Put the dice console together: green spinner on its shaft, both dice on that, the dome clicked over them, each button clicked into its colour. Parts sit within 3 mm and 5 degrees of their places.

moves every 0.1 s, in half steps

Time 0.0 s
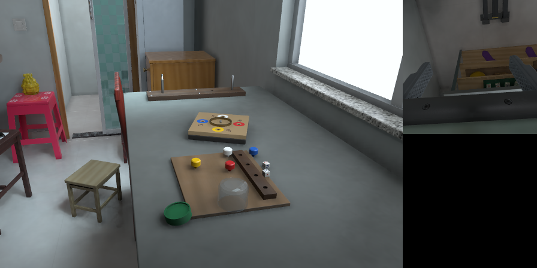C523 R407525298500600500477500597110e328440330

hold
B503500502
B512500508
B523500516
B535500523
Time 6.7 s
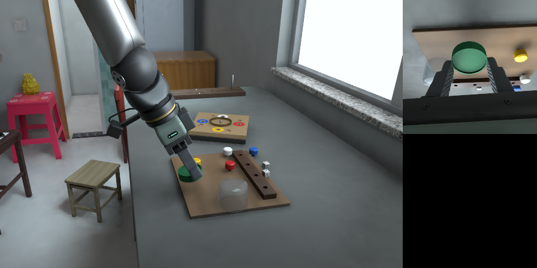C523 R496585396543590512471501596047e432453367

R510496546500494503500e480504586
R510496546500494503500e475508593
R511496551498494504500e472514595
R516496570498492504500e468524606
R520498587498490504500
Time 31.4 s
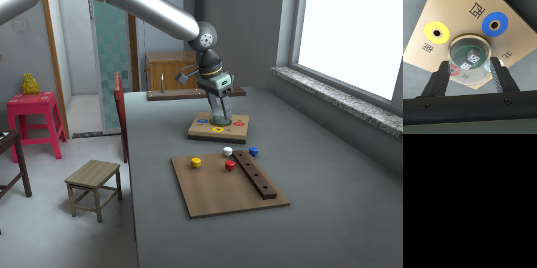C523 R514585477526595517447500585056e424492432

R502512499498500501500
R503524500
R501534502498500501500
R500542500
R502542499
hold
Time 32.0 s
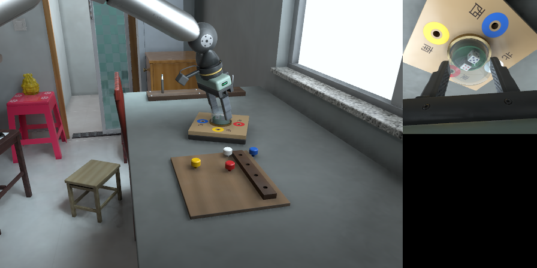C523 R514585477526595516447500585056e424494433

R502530499
R502518499
R502506499500500500500
R502496499
R502494499
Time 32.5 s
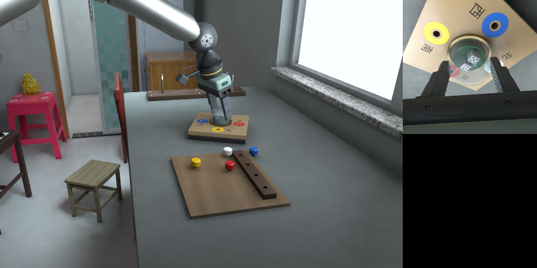C523 R514585477526595516447500585056e424493432

hold
hold
hold
R500496500500500500510
R502496499
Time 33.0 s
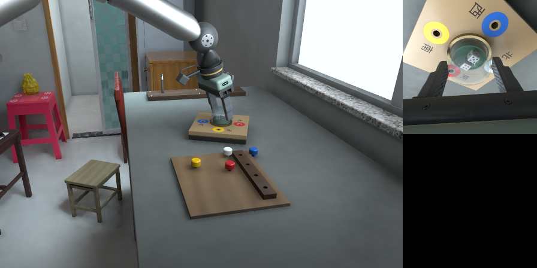C523 R515585477526595516447500585066e424493432

R502482499
R499468498
R498440494
R500420482e483460486
R504436448500504500500
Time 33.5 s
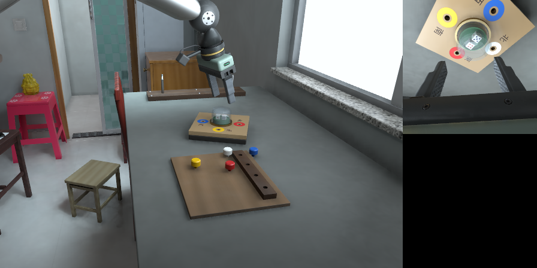C523 R515570473526595516448500585066e422486430

R504468414500508500468
R508490396500508500500
R506498394498508501500
R506500394498508501500
R506500394500508500500e505468465
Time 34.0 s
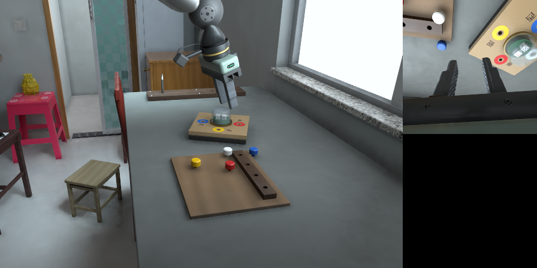C523 R517568444527595514454500589034e421473419

R507500391500508500500
R506504394498508501500
R506518397498510501500
R506538410498508501500
R504566442
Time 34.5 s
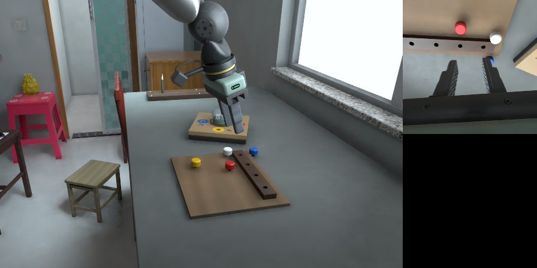C523 R518574417528595512461500592034e426467409

R502584470500502500500
R500572490e531530506
R500544497
R500522500
hold
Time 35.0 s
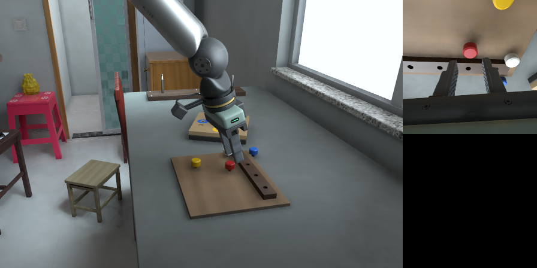C523 R518588415528595512462500592034e433472409

hold
hold
R498508501
R498518501
R498524501
R498522501
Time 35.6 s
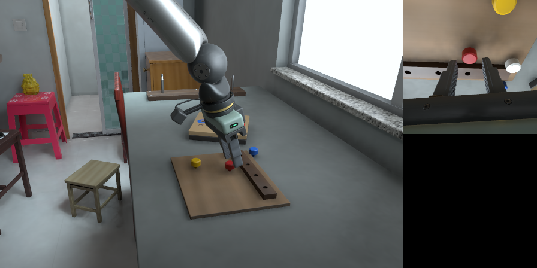C523 R518591415528595512462500592034e435474409

R498512501
hold
hold
R500500500500500500479
hold
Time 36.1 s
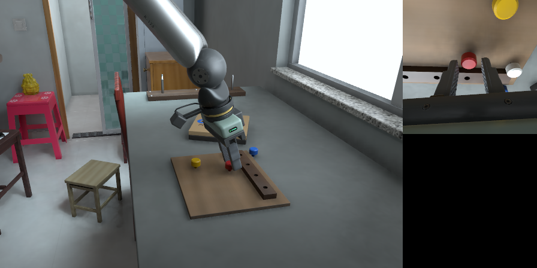C523 R518593415528595512462500592021e435475409

hold
hold
R501498502
R502486506
R503472516500500500490
R507462543
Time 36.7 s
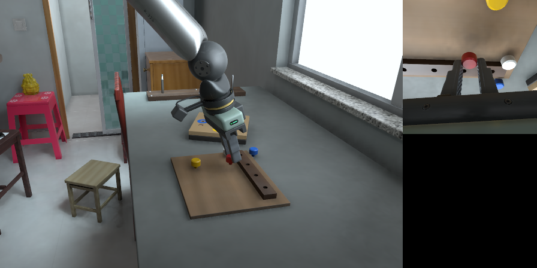C523 R518588418528595512462500592020e434474410

R513462572
R517474590500502500500
R517486597500506500500
R520492603500506500500
R520496603500504500500e492556550
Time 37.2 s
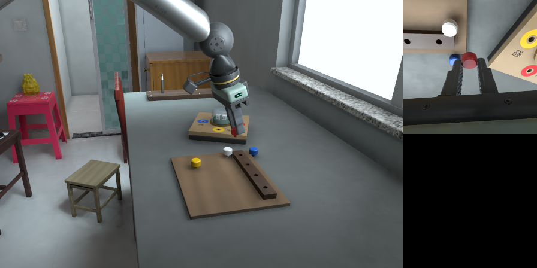C523 R523583444527596510465500594020e429482422

R518500601502504499500
R518504601502506499500
R519504599
R518508591500502500500
R512510565
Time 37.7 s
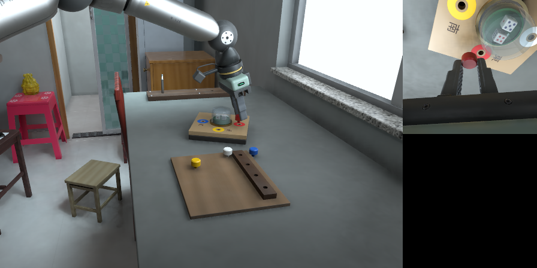C523 R528584471528596509468500595020e431500431

R509510539
R504506517502500499500
hold
hold
hold
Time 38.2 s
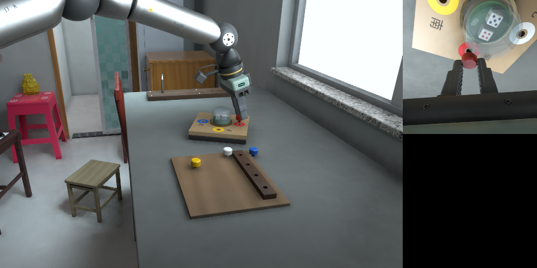C523 R529585474528595510469500595020e433505432

R501504502
R501508502502500499500
R500512500
R498512501
R500522500
